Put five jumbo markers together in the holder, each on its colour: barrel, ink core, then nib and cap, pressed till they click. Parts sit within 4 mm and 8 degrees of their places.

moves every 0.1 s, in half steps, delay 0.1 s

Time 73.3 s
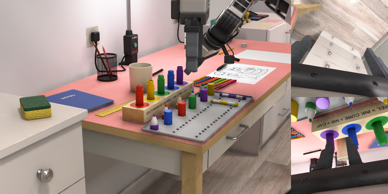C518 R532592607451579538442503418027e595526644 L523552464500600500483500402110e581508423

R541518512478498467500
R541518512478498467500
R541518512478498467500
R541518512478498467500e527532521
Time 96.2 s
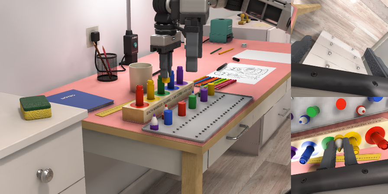C518 R511587580500600500451500413016e568532623 L523552464500600500483500402110e581508423

R452488497
R474502501
R492502500
hold
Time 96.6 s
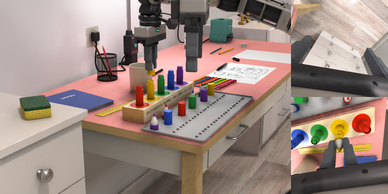C518 R501582578500600500451500413016e563532614 L523552464500600500483500402110e581508423

hold
R498514502
R498526502
R500526502
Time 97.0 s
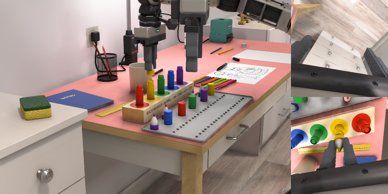C518 R501582578500600500451500413016e563533614 L523552464500600500483500402110e581508423

R500514502
R500510500
R500512500
hold
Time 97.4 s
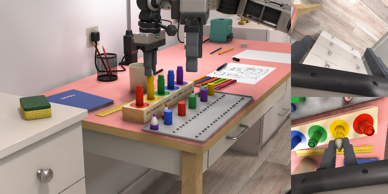C518 R501587579500600500451500413016e563534615 L523552464500600500483500402110e581508423

hold
hold
hold
R500518500
R500538498
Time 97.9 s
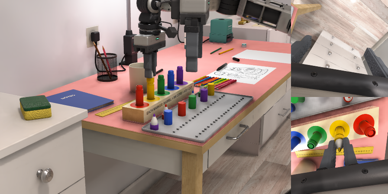C518 R501588579500600500451500413016e563535615 L523552464500600500483500402110e581508423

R500542500
R500550500
R500552502
R500552502
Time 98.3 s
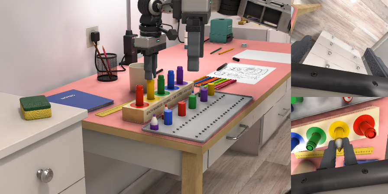C518 R501590578498600500451499413016e563536616 L524551464500600500482500402110e581508423

hold
hold
R500526502500500496504
R500506502500500496513
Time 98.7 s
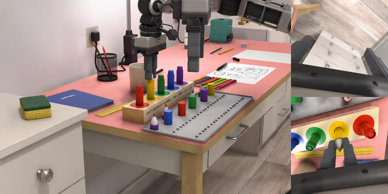C518 R501590578498600500451499413016e563536616 L524552464500600500483500402110e581508423

R500502502e500492496
R502488498
R516488491
R529494480
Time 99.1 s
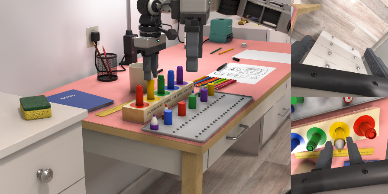C518 R501590578500600500451500413029e563535615 L523552464500600500483500402110e581508423

R540508464
R539526450
R531544444
R521552443
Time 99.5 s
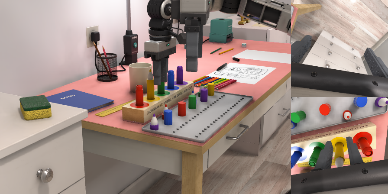C518 R508591571500600500451500413029e564534617 L523552464500600500483500402110e581508423

R513548453
R508536466
R505520482
hold
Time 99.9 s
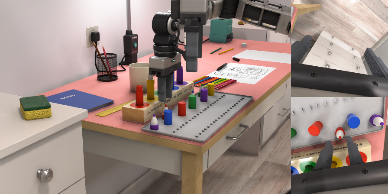C518 R512602561500600500451500413029e561537613 L523552464500600500483500402110e581508423

R500500500500500500500
hold
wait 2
R500524500
R500546500
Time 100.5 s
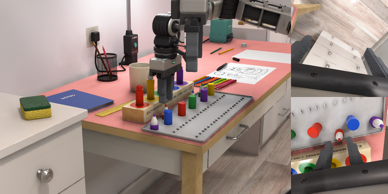C518 R512602561500600500451500413029e561538613 L523552464500600500483500402110e581508423

R500550502
R500536502
R500520500
R500506500
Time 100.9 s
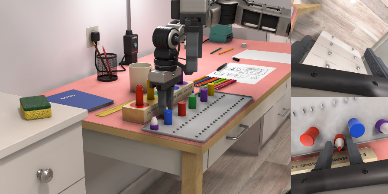C518 R512611561500600500451500413029e560542613 L523552464500600500483500402110e581508423

hold
R500500500500500500481
hold
hold
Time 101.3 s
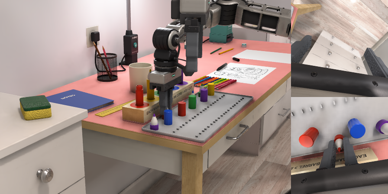C518 R512611561500600500451500413016e560543613 L523552464500600500483500402110e581508423

hold
R500500500500500500493
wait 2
R500480500
R498456500
R490432501e506464494
R480422503
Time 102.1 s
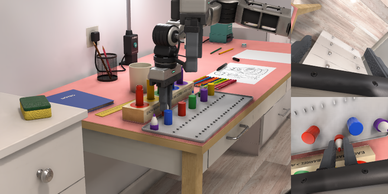C518 R512607561500600500451500413016e560541613 L523552464500600500483500402110e581508423

R462420504
R448426505
R440432507
R440438507
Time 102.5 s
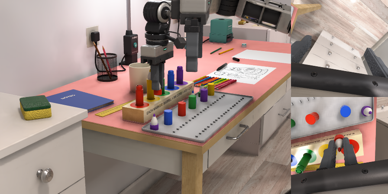C518 R504591562500600500451500413016e560534608 L523552464500600500483500402110e581508423

R448462509
R460486510
R476500509
hold
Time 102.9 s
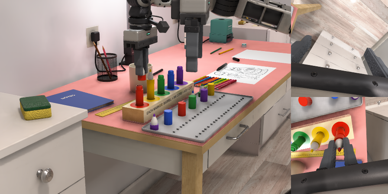C518 R494582563500600500451500413016e557534597 L523552464500600500483500402110e581508423

hold
hold
R500514500
R500528500
